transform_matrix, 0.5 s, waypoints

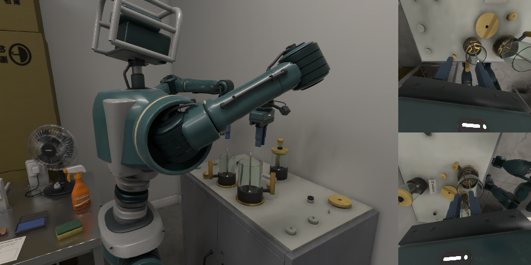R 441 -69 245, -2 6 -100, -91 -41 -1, 20. L 434 147 232, 0 1 -100, -23 -97 -1, 53. Base. Camera -146 -695 487, 46 86 -23, 88 -48 -2
right matrix: 0.408 -0.913 -0.021 0.441 -0.911 -0.409 0.060 -0.069 -0.064 -0.005 -0.998 0.245; gripper: 0.020
left matrix: 0.974 -0.225 0.004 0.434 -0.225 -0.974 0.011 0.147 0.001 -0.011 -1.000 0.232; gripper: 0.053
base: 0.000 0.000 0.000

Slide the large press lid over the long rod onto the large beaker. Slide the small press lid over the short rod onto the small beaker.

right matrix: -0.033 -0.999 0.010 0.520 -0.972 0.034 0.234 -0.130 -0.234 -0.002 -0.972 0.180; gripper: 0.087
left matrix: 0.999 0.033 -0.002 0.493 0.033 -0.999 0.002 0.073 -0.002 -0.003 -1.000 0.156; gripper: 0.110
